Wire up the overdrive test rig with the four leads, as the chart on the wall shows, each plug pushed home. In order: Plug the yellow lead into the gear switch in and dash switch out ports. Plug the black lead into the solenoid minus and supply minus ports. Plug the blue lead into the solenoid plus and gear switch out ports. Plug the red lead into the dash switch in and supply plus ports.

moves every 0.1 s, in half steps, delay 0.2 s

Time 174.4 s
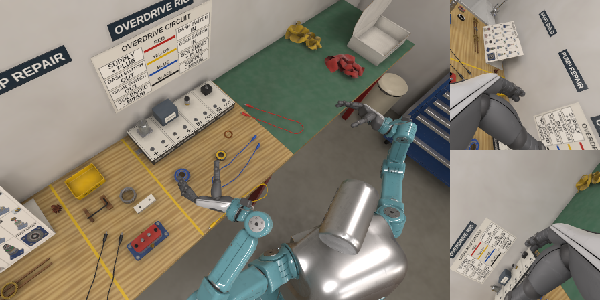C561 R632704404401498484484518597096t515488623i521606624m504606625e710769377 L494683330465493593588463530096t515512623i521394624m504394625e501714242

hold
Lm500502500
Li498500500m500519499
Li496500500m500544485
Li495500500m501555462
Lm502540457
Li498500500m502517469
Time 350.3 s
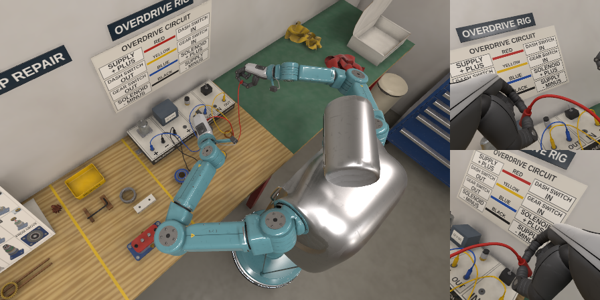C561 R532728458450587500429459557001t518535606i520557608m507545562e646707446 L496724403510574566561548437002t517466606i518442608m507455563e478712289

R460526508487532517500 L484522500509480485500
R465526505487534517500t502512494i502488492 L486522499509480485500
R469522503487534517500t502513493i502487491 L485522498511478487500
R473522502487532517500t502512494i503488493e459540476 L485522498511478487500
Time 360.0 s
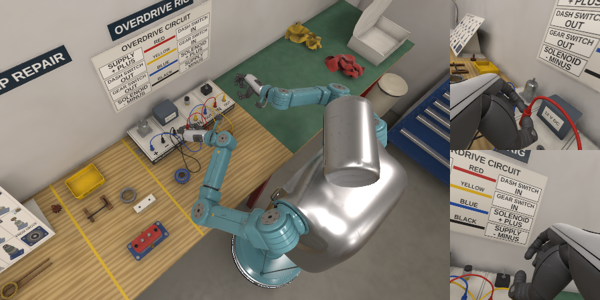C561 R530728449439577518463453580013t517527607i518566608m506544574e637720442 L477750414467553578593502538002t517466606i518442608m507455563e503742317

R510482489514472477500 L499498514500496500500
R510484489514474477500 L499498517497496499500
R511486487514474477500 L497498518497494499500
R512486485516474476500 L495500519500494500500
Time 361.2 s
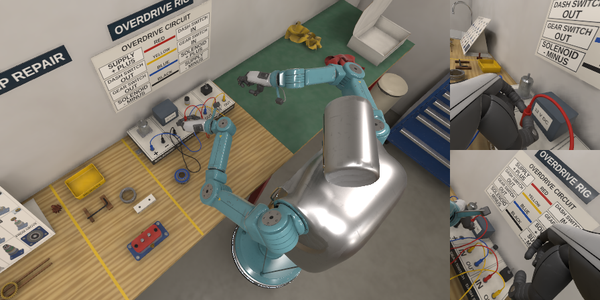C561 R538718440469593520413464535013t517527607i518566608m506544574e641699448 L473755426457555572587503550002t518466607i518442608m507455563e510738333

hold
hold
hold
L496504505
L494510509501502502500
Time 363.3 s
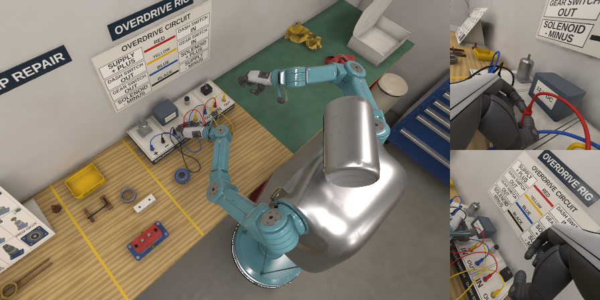C561 R538717440470593520413465534013t517527607i518566608m506544574e641698448 L472771430457552574588505548002t519466607i519442608m507455563e515741335

hold
Li501513492
hold
hold
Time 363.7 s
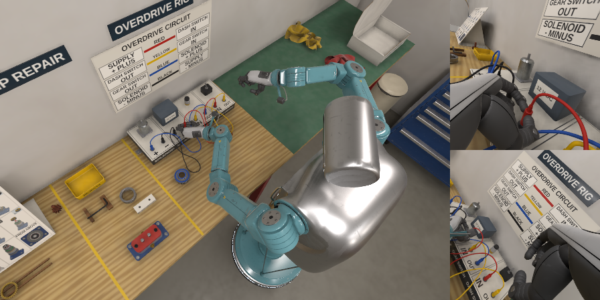C561 R538717440470593520413465534013t517527607i518566608m506544574e641698448 L472772430457552574588505548002t519466606i520443608m507455563e515741335

hold
hold
hold
hold
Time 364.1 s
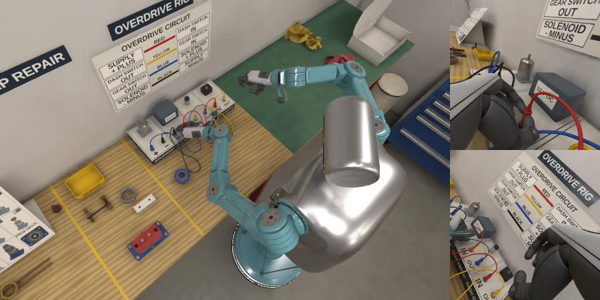C561 R538717440470593520413465534013t517527607i518566608m506544574e641698448 L472772429457552574588505548002t519466607i518443608m507455563e515741335

L501502502t500482489i503516490
L499504503t501478486i504519487
L501508502499500503500
L500514500498500504500i504520486
L499520498
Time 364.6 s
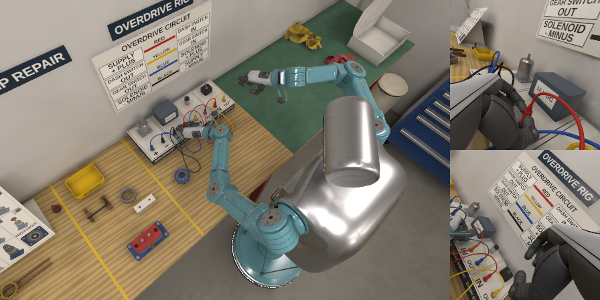C561 R538717440470593520413465534013t517527607i518566608m506544574e641698448 L472772430456552574588505548002t519466607i519443608m507455563e515741335

L501526497497500502500
L502526499
L501528497497500502500
L501534497497498502500
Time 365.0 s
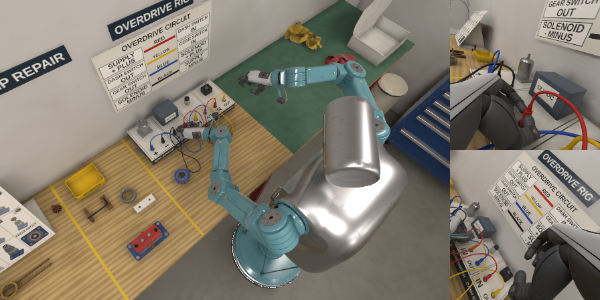C561 R538717440470593520413465534013t517527607i518566608m506544574e641698448 L472773430455551573587508548002t520466607i519443608m507455563e516741336

L502536496496498500500
hold
L501532494496500498500
hold
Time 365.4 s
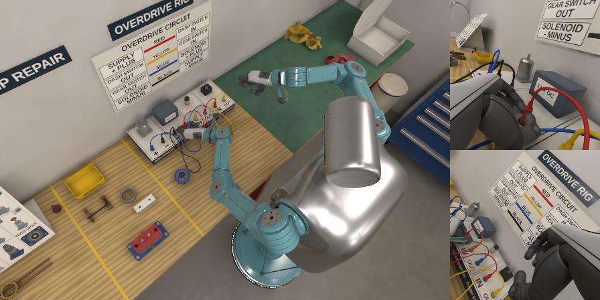C561 R539717440470593520413465534013t517527607i518566608m506544574e641698448 L472774430454551573587511548001t523464606i519443608m507455563e517741337

hold
L500524496499500498500
L501516497500500500500
L501510497e494498499
L500504500t499480487
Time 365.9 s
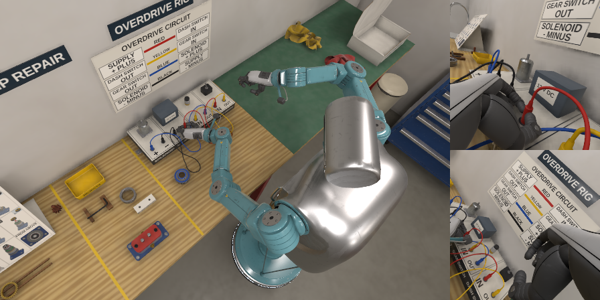C561 R539717440470593520413465534013t517527607i518566608m506544574e641698448 L472774430454551573587512547001t524464606i518443608m507455563e517741337

L500502500t498485492i503514491m500501502
Lt497497499i501503497m500501506
Lt495505501i499494500m500501510
Lt495507502i499493500m499501509
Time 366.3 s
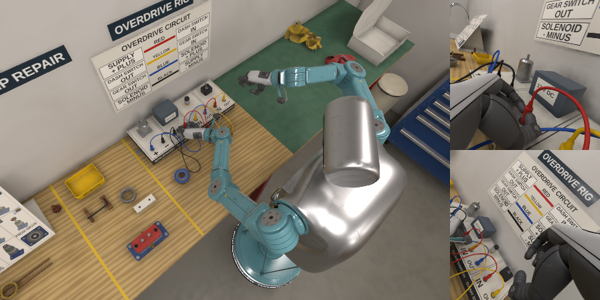C561 R538717440470593520413465534013t517527607i518566608m506544574e641698448 L472774430454551573587512548000t523464606i518442608m507456565e516740337

Lt494507502i499493500
Lt496505500i500497500m500500502
Lt496503499
L503502501i500501500
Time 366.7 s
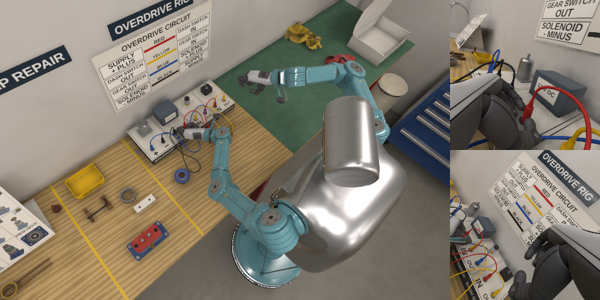C561 R538717440470593520413465534013t517527607i518566608m506544574e641698448 L472774430454551573587511548009t518470607i518435608m506457574e516740337

hold
L503502501t498501500
L503502501
Lt499500500
L505500497
L509496492
L513486483
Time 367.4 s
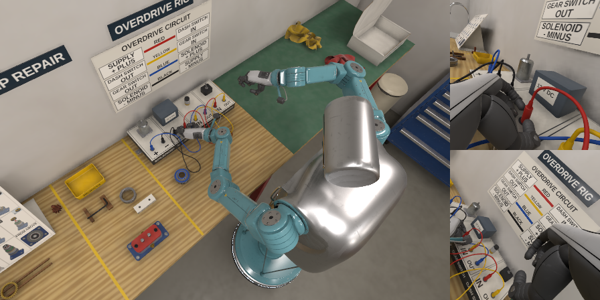C561 R538717440470593520413465534013t517527607i518566608m506544574e641698448 L472774430454551573587511548010t517471606i518436608m506457574e516740337

L518476472498502501500t499503500i499498500
L523464460490512504500t501502500i500498500
L526454454483522506500i500498500
L524450455477526509500
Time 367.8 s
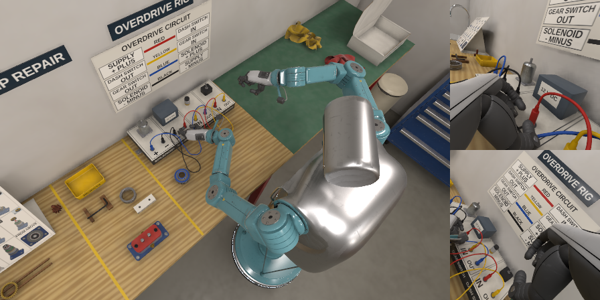C561 R538717440470593520413465534013t517527607i518566608m506544574e641698448 L476771425455552573588512546012t516472606i517435608m506457574e514743332

L520452460476528510500e448488445
L513458468475530508500
L509460473476530507500
L507462477477530509500
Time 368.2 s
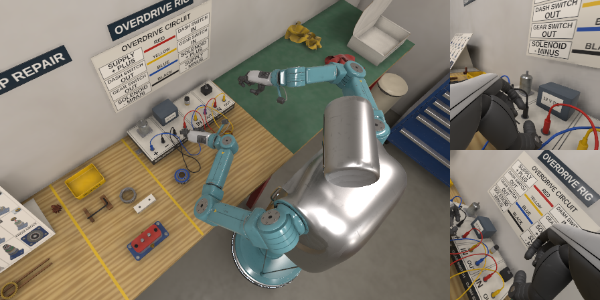C561 R538717440470593520413465534013t517527607i518566608m506544574e641698448 L481760415467562571594525523013t517473606i517433608m506457574e502742317

L507464477477530509500
L506466480477530509500
L503466482478530511500
L503468482478530511500e462458472
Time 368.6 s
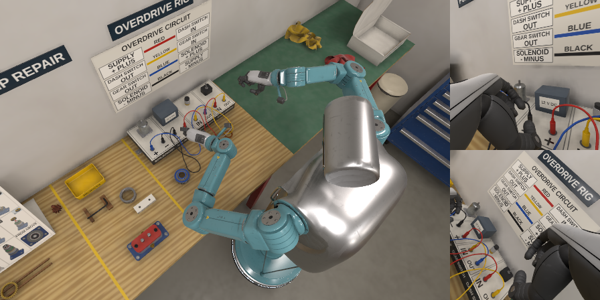C561 R538717440470593520413465534013t517527607i518566608m506544574e641698448 L483753410477572566594533497013t517473606i517433608m506457574e493737309

L502466485478530511500
L502468485478530511500
L502468485478530511500
L502468485480530513500
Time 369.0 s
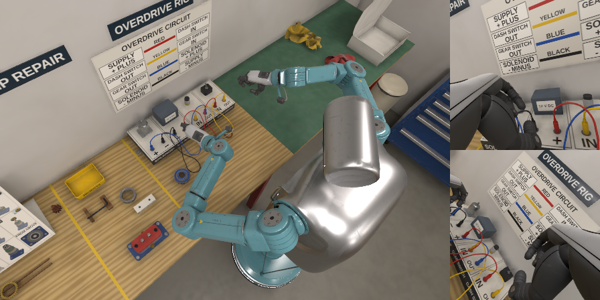C561 R538717440470593520413465534013t517527607i518566608m506544574e641698448 L483747407483579559589538475013t517473606i517433608m506457574e488730305

L502466485480530513500
L502466485481530514500
L500464484481530514500
L501464483481530514500
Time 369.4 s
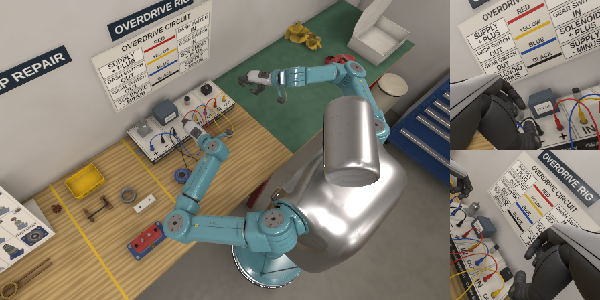C561 R538717440470593520413465534013t517527607i518566608m506544574e641698448 L484740403488586550577540450013t517473606i517433608m506457574e482722300

L501460483481530514500e481448481
L503458482482528516500e482446483
L501454478482528516500
L503452477482526516500
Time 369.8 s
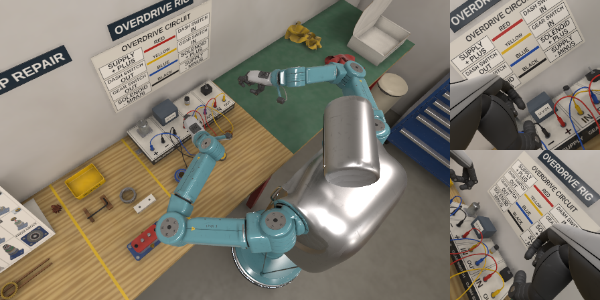C561 R538717440470593520413465534013t517527607i518566608m506544574e641698448 L485731399487591539557539428013t517473606i517433608m506457574e477709295

R500500500 L504450476485524514500
L504460479487518510500
L502474485491510505500
L500488493495504503500
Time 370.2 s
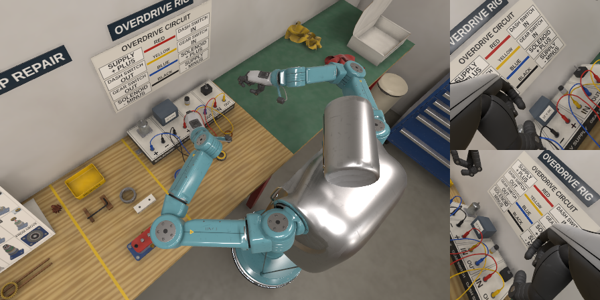C561 R538717440470593520413465534013t517527607i518566608m506544574e641698448 L485723394484593532541536416013t517473606i517433608m506457574e475702292

L502496499
L501500502500500500500
L500500500
hold
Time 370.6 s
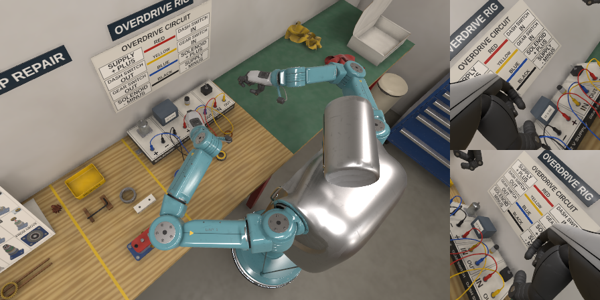C561 R538717440470593520413465534013t517527607i518566608m506544574e641698448 L485720393483594530538534414013t517473606i517433608m506457574e475700291

hold
hold
hold
hold
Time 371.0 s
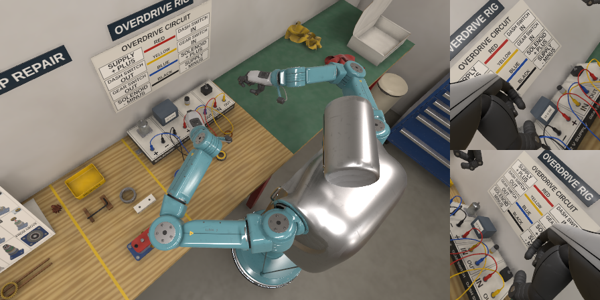C561 R538717440470593520413465534013t517527607i518566608m506544574e641698448 L485720393483594530538534414013t517473606i517433608m506457574e475700291

hold
hold
hold
hold
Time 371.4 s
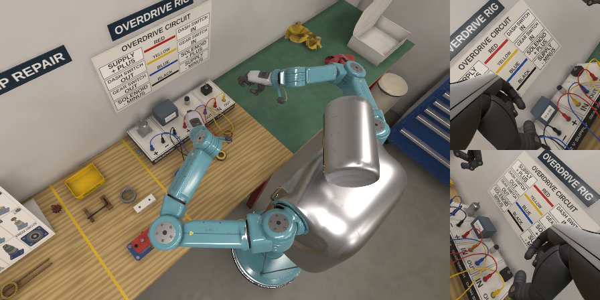C561 R538717440470593520413465534013t517527607i518566608m506544574e641698448 L485720393483594530538534414013t517473606i517433608m506457574e475700291

hold
hold
hold
hold
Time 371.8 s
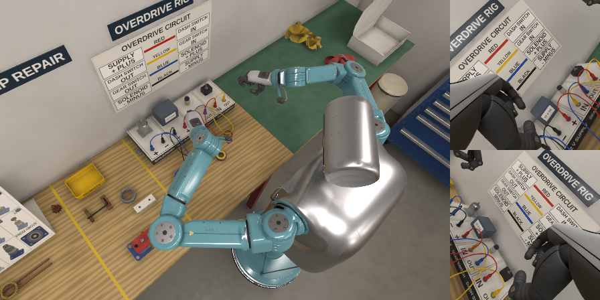C561 R538717440470593520413465534013t517527607i518566608m506544574e641698448 L485720393483594530538534414013t517473606i517433608m506457574e475700291

done
